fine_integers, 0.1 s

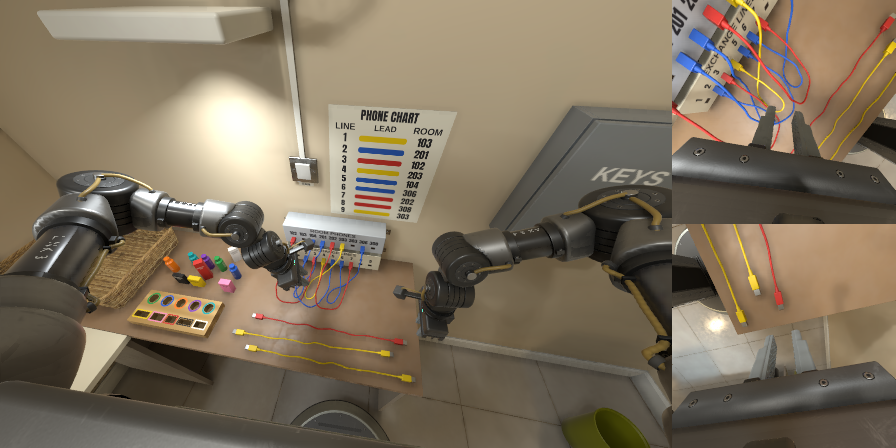R 383 -191 943, 0 0 -100, 100 -5 0, 22. L 475 150 969, 24 -31 -92, -93 -34 -12, 24. Base. Camera 130 10 1572, 69 9 -72, 12 -99 0
38258,-19097,94272,22713,21662,-1,2243,47511,15046,96875,24096,-17292,5782,2373,0,0,0

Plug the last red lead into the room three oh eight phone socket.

38016,-18623,92358,22719,21671,2,2243,45710,18984,96321,24099,-19092,3616,2373,21,0,-3
